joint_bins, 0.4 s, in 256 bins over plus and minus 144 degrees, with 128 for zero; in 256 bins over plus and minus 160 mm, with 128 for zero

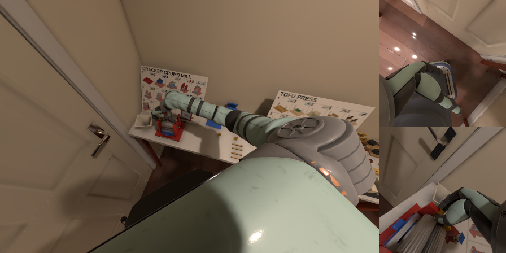R joints 35 26 -38 81 67 -66 5, 506 -84 974, 2 0 -100, 65 76 1, 12, tips 12 27 104, 17 52 105, 3 51 105. L joints -7 9 -23 32 91 -17 69, 160 205 618, 53 -68 -51, 27 -43 86, 81, tips 13 10 103, 18 -89 104, 3 -90 105. Torso joints 443. Base. Head -29 57. Camera 53 -33 1562, 47 -26 -84, -48 -88 0

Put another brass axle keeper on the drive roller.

128 128 128 127 128 129 127 0 127 116 132 127 134 130 128 132 130 128 128 128 128 128 128 128 255 128 128 128 128 128 128 128 128 128 128 128 128 128 128 128
